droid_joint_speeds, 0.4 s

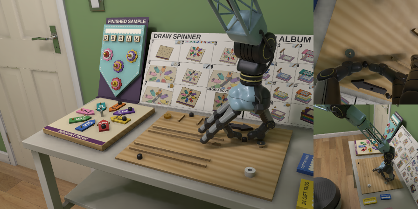R joints 49 89 19 55 -26 43 -137, 678 -511 19, -2 6 -100, -32 95 6, 15, tips 0 -21 157, 30 122 159, 0 17 159, -30 123 159. Torso joints 816. Camera -135 -589 495, 84 36 -40, 36 -93 -8

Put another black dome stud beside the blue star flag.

[0.00, 0.01, 0.00, -0.01, 0.00, 0.00, 0.00, 0.96, 0.000, 0.009, 0.001, 0.000, 0.002, 0.002, 0.000, -0.011, -0.002, 0.000, 0.000, 0.002, 0.000]
